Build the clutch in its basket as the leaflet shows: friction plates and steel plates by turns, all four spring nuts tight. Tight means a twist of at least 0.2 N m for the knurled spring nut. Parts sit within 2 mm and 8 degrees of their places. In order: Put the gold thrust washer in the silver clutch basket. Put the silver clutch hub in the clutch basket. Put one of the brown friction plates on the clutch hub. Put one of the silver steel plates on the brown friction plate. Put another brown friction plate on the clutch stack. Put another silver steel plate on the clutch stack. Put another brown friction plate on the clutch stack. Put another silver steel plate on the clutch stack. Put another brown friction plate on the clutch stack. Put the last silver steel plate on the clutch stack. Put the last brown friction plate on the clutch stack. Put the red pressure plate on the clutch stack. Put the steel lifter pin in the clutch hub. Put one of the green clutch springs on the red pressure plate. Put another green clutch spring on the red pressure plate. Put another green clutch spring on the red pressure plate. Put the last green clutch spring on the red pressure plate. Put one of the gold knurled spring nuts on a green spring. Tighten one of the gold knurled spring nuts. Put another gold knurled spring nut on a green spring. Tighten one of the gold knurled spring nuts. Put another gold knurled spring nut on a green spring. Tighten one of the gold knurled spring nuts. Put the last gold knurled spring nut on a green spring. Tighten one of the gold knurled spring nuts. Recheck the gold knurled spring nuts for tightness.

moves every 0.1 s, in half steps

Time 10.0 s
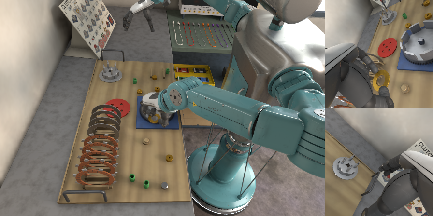C546 R485619484500600500400500496096t515488623i521606624m504606625e554589541 L505636366500600500574500433020t517478607i517430608m507456565e571568300

L499494483500496500500
L498492466500492500500
L500490449500488500500e533508481
L501488435500484500500e544514475
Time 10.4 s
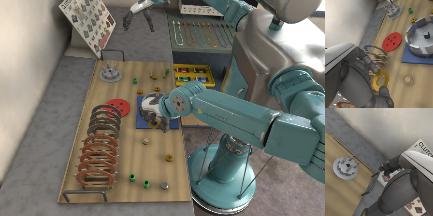C546 R485619484500600500400500496096t515488623i521606624m504606625e554589541 L505634357500600500579500438020t517478607i517430608m507456565e576569297

L504486425500482500500e551520471
L510488420500480500500e557524472
L514490419500478500500e558530474
L518496424499478498500e554542475
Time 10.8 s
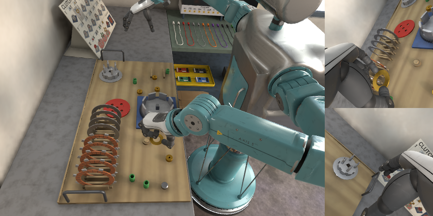C546 R485619484500600500400500496096t515488623i521606624m504606625e554589541 L507632340499600501587501451020t517478607i517430608m507456565e588575291

L520502430497480500500e551550477
L524510440497482500500e546556481
L524516453499484498500e540564483
L522524470499486498500e528568490
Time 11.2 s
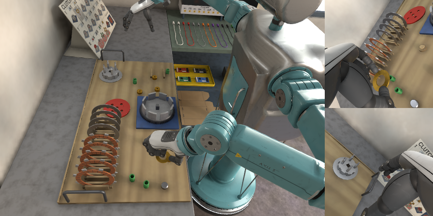C546 R485619484500600500400500496096t515488623i521606624m504606625e554589541 L512634329500600501593501463020t517478607i517430608m507456565e598588287

L514526489e513556494
L508522501e503542497
R498500501 L503516507
L501514517e484576505
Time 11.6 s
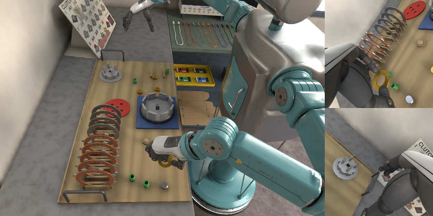C546 R485619484500600500400500496096t515488623i521606624m504606625e554589541 L514639329500600499594500465020t517478607i517430608m507456565e600597286

L498518535500504500500e462622513
L488518561500512500500e438624525
L484512572499518498500e430588531
L483502578500520500500e427562533
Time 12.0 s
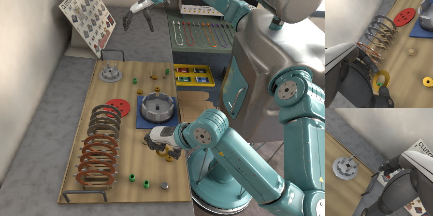C546 R485619484500600500400500496096t515488623i521606624m504606625e554588541 L512642341500600500590500456020t517478607i517430608m507456565e589619290

L484494579500520500500e425550537
L484488579500522500500
L487484577501522502500
L490480570501520502500
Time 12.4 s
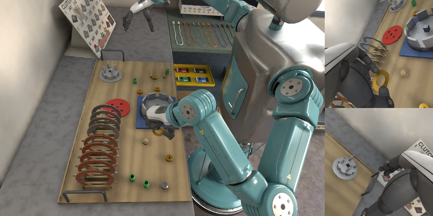C546 R485619484500600500400500496096t515488623i521606624m504606625e554588541 L509639358500600500582500443020t517478607i517430608m507456565e573627299

L492478563500518500500
L494480553500516500500
L498484542500514500500
L498488530500510500500
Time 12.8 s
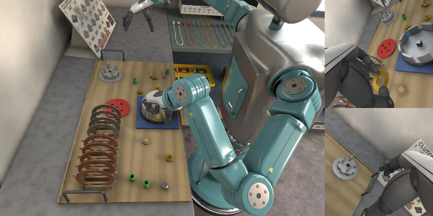C546 R485619484500600500400500496096t515488623i521606624m504606625e554589541 L508635369500600500575500434020t517478607i517430608m507456565e562628305

L500492516
L499498506
hold
hold
L501504514
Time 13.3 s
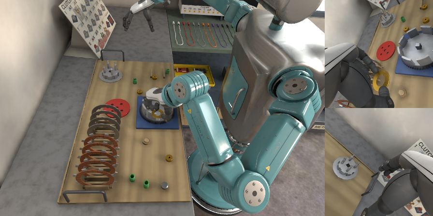C546 R485619484500600500400500496096t515488623i521606624m504606625e554589541 L507634370500600500574500433020t517478607i517430608m507456565e560628307

L502510534
L502518560
L502524583
L504530597
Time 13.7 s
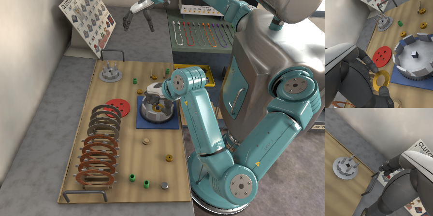C546 R485619484500600500400500496096t515488623i521606624m504606625e554589541 L508638382500600500574500433020t517478607i517430608m507456565e555631314

L505534599
L506544593
L504554582
L502564560
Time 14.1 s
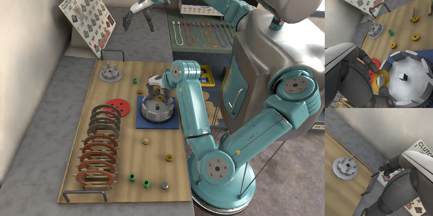C546 R485619484500600500400500496096t515488623i521606624m504606625e554589541 L509647402500600499574499433020t517478607i517430608m507456565e548637327

L501568540
L502556522
L502538509
L500520500
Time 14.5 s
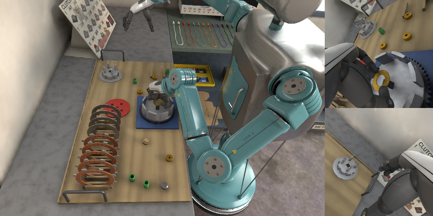C546 R485619484500600500400500496096t515488623i521606624m504606625e554589541 L509659408500600499574500433020t517478607i517430608m507456565e551643331

hold
hold
hold
L500502500501500502500
L500504500501500504500
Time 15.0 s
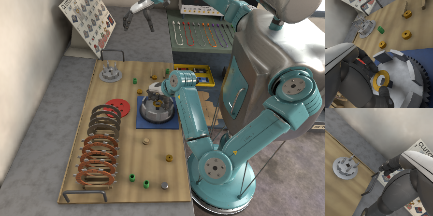C546 R485619484500600500400500496096t515488623i521606624m504606625e554589541 L509660407500600500574500433020t517478607i517430608m507456565e552643330

L501506502501502507500
L501508502501502507500
L500506500501500504500
L500504500
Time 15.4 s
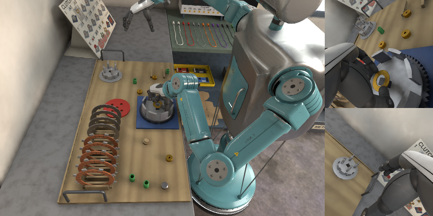C546 R485619484500600500400500496096t515488623i521606624m504606625e554589541 L509662408495600500574504433020t517478607i517430608m507456565e553644329

hold
L500502500498500501500
hold
hold
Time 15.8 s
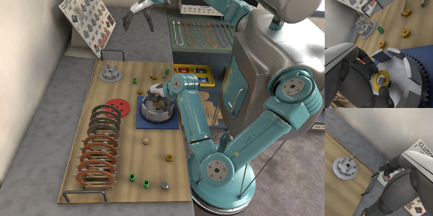C546 R485619484500600500400500496096t515488623i521606624m504606625e554589541 L509662407494600500574504433020t517478607i517430608m507456565e553644329

hold
L499502498
L500504497500498500500
L500508497
L500510500
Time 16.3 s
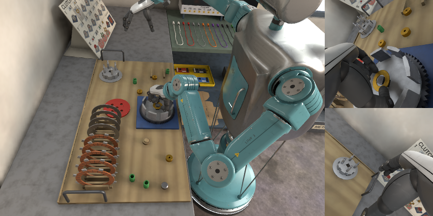C546 R485619484500600500400500496096t515488623i521606624m504606625e554589541 L509663407494600500574504433020t517478607i517430608m507456565e554645329

L500510500
L500510500
L500510500
L500510500
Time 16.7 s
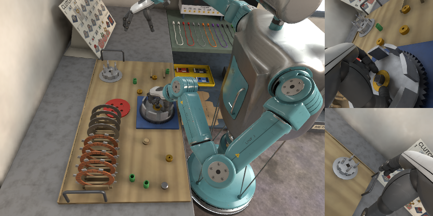C546 R485619484500600500400500496096t515488623i521606624m504606625e554589541 L509665407494600500574504433020t517478607i517430608m507456565e555646329

L500510500
L500510500
L500508500
L500506500
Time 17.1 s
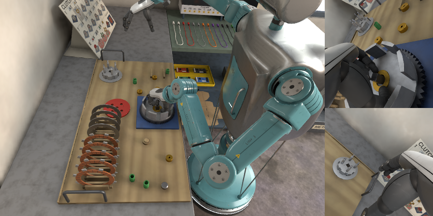C546 R485619484500600500400500496096t515488623i521606624m504606625e554589541 L509667407494600500574504433020t517478607i517430608m507456565e556646329

L500504500
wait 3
Ri501500500
Ri502500500m501500500
Rm502500500
Rm502500500
Ri501500500
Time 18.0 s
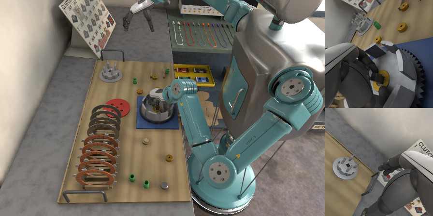C546 R485619484500600500400500496096t515488623i523605624m506606625e554589541 L509667407494600500574504433020t517478607i517430608m507456565e556647329

hold
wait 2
R487500493500496500500t500501500i500497501 Lt499499499i500503499
R472500484500490503500t500508502i500493502m500496500 Lt501500500i500501500
R451500470498480504500t500501501i500498501m500498500 Lt500501500i500499500
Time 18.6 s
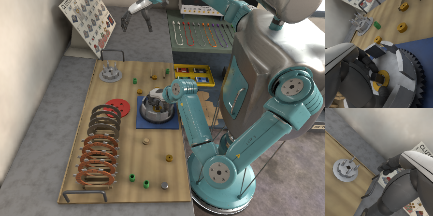C546 R482619483499600500400499492096t515490624i524602625m506605625e552589540 L509668407494600500574504433020t517478606i517430608m507456565e556647329

R435504460498474507500t500501500m500497500 L500498500t500502500i500498500
R428518455498472507500e461504464 L500490500t499503500i499497500
R429534457498472507500 L500476500t499504500i499496500
R438556465498476507500 L502460499i499495499m500501504
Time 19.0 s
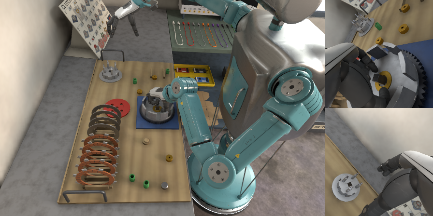C546 R467623474496600498404495473096t515491624i524603625m506603625e543590532 L509665407494600500574504433025t517481607i516427608m507456565e555646329

R448578470498480507500 L501446494m500500506
R456590474499482506500 L498440478500496500500m500500506
R459594474499484506500 L499440460502494499500m500500504
R462590479499486506500 L500448436500492497500m500500503
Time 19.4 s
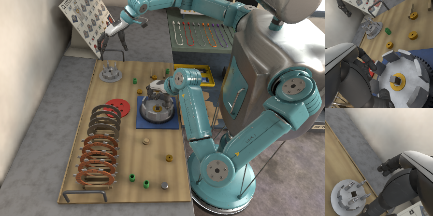C546 R458638469493600497408492461096t515491624i524603625m506603625e538599526 L509655404494600500575505435028t516482607i516423607m507456571e551641327

R469584484498488504500e486536476 L500456418500490497500i500501500m500500502
R480564488500492503500 L499470406500488497500m500500502
R489540493500496503500 L498484399500488497500
R496522498 L498494396500486497500
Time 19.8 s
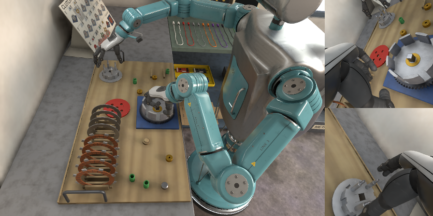C546 R452654465491599495412490454096t515491624i524603625m506603625e535605522 L509646383496600500581504441027t516483607i516424607m506456574e559635313

L499498393500486497500
L499500393500486497500
L499502393500486497500
L499502393499486498500
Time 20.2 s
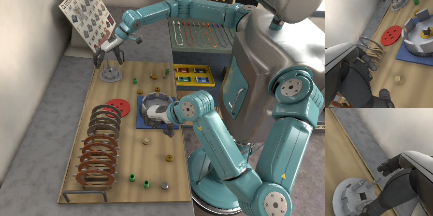C546 R452655465491599495412489454096t515491624i524603625m506603625e535606522 L509646360498600501587502450027t516483607i516424607m506456574e574629299

L497500394499486498500
L498500399500488497500
L499500409500488497500
L499500432499490498500
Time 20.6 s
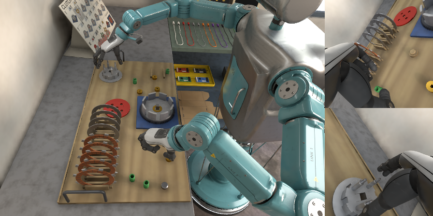C546 R452655465491599495412489454096t515491624i524603625m506603625e535606522 L508646339499600501591501459027t516483607i516424607m506456574e588619290

L499500457499494498500
R500500500 L500500477
hold
hold
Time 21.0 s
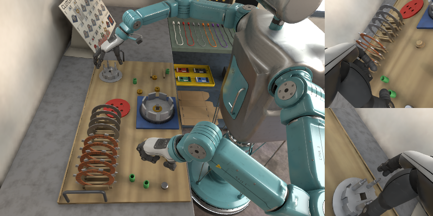C546 R452655465491599495412490454096t515491624i524603625m506603625e535606522 L508646333500600500592500461027t516483607i516424607m506456574e591616289

hold
R500508500
R502518499
R502528499500498500500
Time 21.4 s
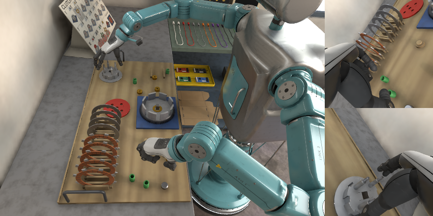C546 R452658465491599495412490454096t515491624i524603625m506603625e535607522 L508646333500600500592500461027t516483607i516424607m506456574e591616289

R500534500
R500536500
R500534500
R500526500
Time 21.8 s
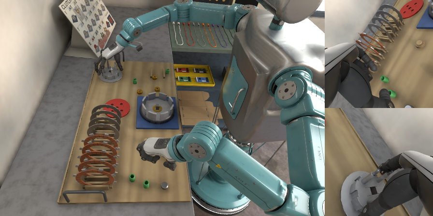C546 R452665465491599495412490453096t515491624i524603625m506603625e536610521 L508646333500600500592500461027t516483607i516424607m506456574e591616289

R500518500
hold
R500502500
Rt500503501i500498500m500497500
Rt500505501i500496500m500495500
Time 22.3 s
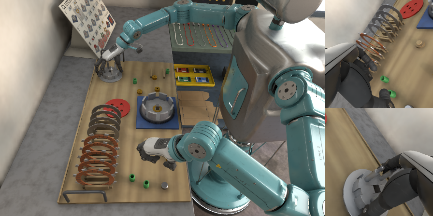C546 R452667465491599495412489453095t515492624i524602626m506602625e536611521 L508646333500600500592500461027t516483607i516424607m506456574e591616289

Ri500496500m500495500
Rt500498500i500496500m500495500
Ri500496500m500495500
Ri500496500m500495500
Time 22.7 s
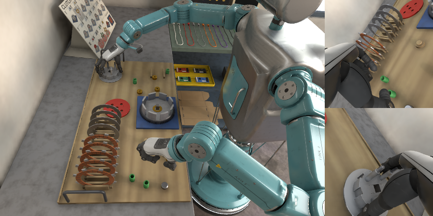C546 R452667465491599495412489453087t515493625i524596626m506595625e536611521 L508646333500600500592500461027t516483607i516424607m506456574e591616289

Ri500496500m500495500
Ri500496500m500495500
Ri500496500m501500500
Ri500496500
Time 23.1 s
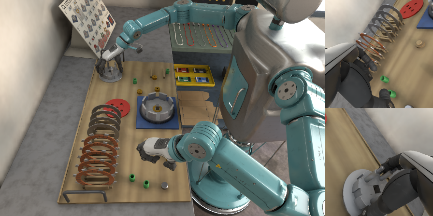C546 R452667465491599495412489453085t515491624i524591626m506592625e536611521 L508646333500600500592500461027t516483607i516424607m506456574e591616289

Ri500501500m500502500
Rt500510502i500496500m500494500
Rt500521503i499491500m499489499
Rt500528503i499487500m500486498
Rt501522501
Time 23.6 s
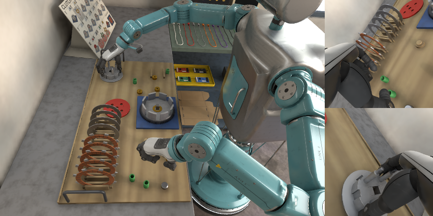C546 R452667465491599495412490453071t515502626i523587626m506587625e536611521 L508646333500600500592500461027t516483607i516424607m506456574e591616289

Rt501523500i499487500m500487499
Rm500487498
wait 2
R502492499
R505480496
R513462484500498500500
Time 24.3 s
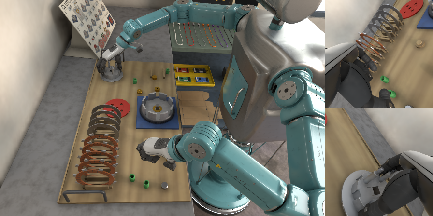C546 R453665464491599495412490453070t515501626i523586626m506586625e536611521 L508646333500600500592500461027t516483607i516424607m506456574e591616289

R527450470500494500500
R543444455500492500500e502470512 L500500500
R556442445500490500500e504470512
R564448439500490500500e501476504
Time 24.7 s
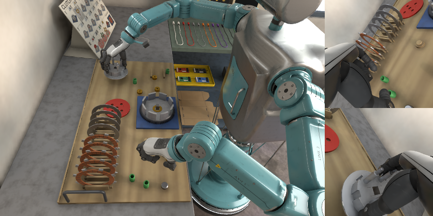C546 R461654456491599495415490449070t515501626i523586626m506586625e536605523 L508646333500600500592500461027t516483607i516424607m506456574e591616289

R565454435500488500500e496478498
R567470430499488498500e494486492
R570484428499488498500e490494485
R574492425499486498500e488498482
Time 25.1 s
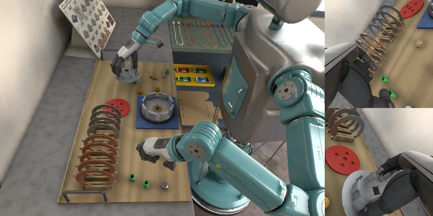C546 R474648443491599494419489443070t515501626i523586626m506586625e535602522 L508646333500600500592500461027t516483607i516424607m506456574e591616289

R575498427502486499500e484500474
R574498425500486500500e482500468
R574498425500488500500
R574500425499488498500
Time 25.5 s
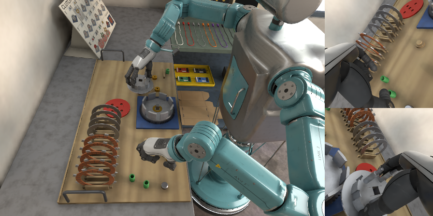C546 R492647425492599493426489434070t515501626i523586626m506586625e531603516 L508646333500600500592500461027t516483607i516424607m506456574e591616289

R572498427499486498500
R569502432500486500500
R560506441500490500500
R541510459500494500500
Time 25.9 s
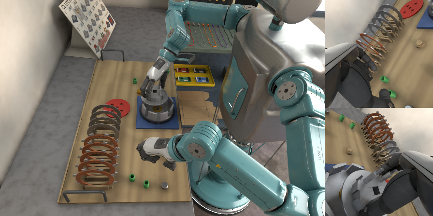C546 R506648411493599492432489428070t515501626i523586626m506586625e527605506 L508646333500600500592500461027t516483607i516424607m506456574e591616289

R522510477500496500500
R510506490
hold
hold
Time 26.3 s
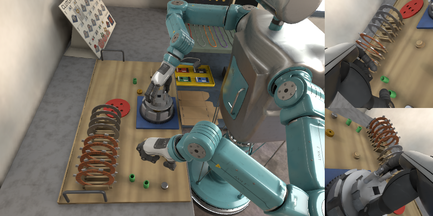C546 R509650407493599492433489427070t515501626i524586626m506586625e527606503 L508646333500600500592500461027t516483607i516424607m506456574e591616289

hold
R500504500500498500500e500496500
R499512498e500498500
R497518500502496499500
R499522498500496497500
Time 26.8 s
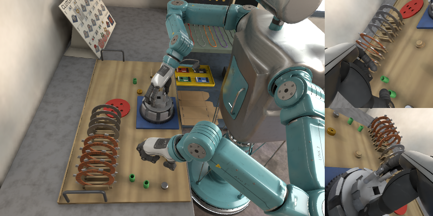C546 R509651407493599492434490426070t515501626i524586626m506586625e527606503 L508646333500600500592500461027t516483607i516424607m506456574e591616289

R499520498500496500500
R500522500500498500500
R498524501
hold
